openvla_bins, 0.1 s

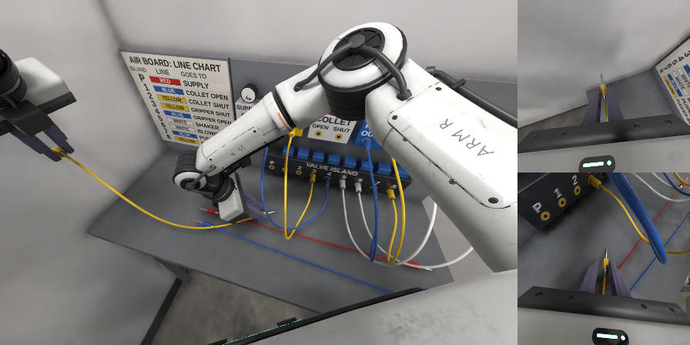R 5 116 524, 51 47 72, 27 71 -65, 24. L -395 -44 347, -44 35 83, 47 -69 55, 13. Base. Head -13 47. Camera 484, 0 -68 -73

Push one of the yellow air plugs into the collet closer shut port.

128 129 129 128 128 128 49 128 128 128 128 128 128 0 128 128 128 128 128
